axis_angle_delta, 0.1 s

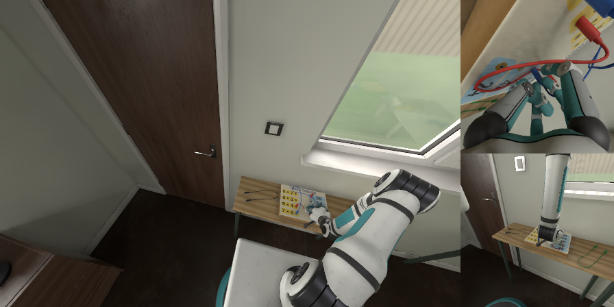R 540 -205 66, 77 2 -64, 64 -12 76, 22, tips 0 28 100, 23 -7 146, 11 11 146, -10 10 145, -23 -8 147. Base. Camera 19 205 1017, 65 17 -74, 25 -97 0

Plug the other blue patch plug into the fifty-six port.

position: 0.0 0.0 0.0; rotation: 0.22 0.98 -0.04 0.3; gripper: 0.8; thumb: 0.0 0.0 0.0; index: 0.0 0.0 0.0; middle: -0.7 -0.5 -0.4; ring: 0.8 -0.4 -0.4; little: 0.0 0.0 0.0
